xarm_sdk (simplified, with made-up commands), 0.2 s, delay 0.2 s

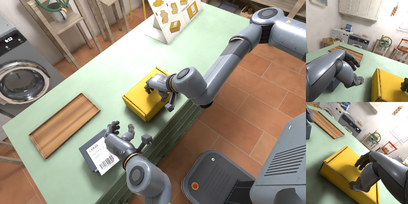R 538 18 96, 13 -2 -99, 99 4 12, 50, tips 17 14 124, 27 81 125, 6 81 125, -15 76 121. L 528 210 128, 50 -60 -62, -81 -59 -9, 30, tips 17 -23 124, 26 -71 124, 6 -70 125, -15 -72 120. Base. Camera 289 252 646, 38 -31 -87, -74 -67 -8
right.set_servo_cartesian([538.1, 17.6, 96.1, 172.8, 1.4, 92.3])
right.set_gripper_position(445)
right.move_thumb(17.1, 14.2, 123.5)
right.move_index(26.7, 81.5, 124.6)
right.move_middle(5.6, 80.5, 124.7)
right.move_ring(-15.2, 76.0, 121.4)
left.set_servo_cartesian([528.4, 210.4, 128.2, -172.1, -51.3, -60.2])
left.set_gripper_position(270)
left.move_thumb(17.1, -23.3, 123.9)
left.move_index(25.7, -71.0, 124.5)
left.move_middle(5.6, -69.6, 124.8)
left.move_ring(-14.8, -71.6, 120.4)
base.move(0.0, 0.0, 0.0)

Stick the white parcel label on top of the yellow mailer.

right.set_servo_cartesian([557.1, -16.5, 119.3, 174.6, 1.4, 106.4])
right.set_gripper_position(266)
right.move_thumb(16.3, 21.5, 123.6)
right.move_index(26.2, 73.7, 124.4)
right.move_middle(5.6, 73.4, 124.4)
right.move_ring(-15.0, 70.4, 120.6)
left.set_servo_cartesian([498.4, 237.6, 128.1, -154.7, -40.7, -76.6])
left.set_gripper_position(234)
left.move_thumb(17.1, -25.3, 123.9)
left.move_index(25.9, -68.5, 124.5)
left.move_middle(5.6, -68.9, 124.7)
left.move_ring(-14.9, -69.0, 121.4)
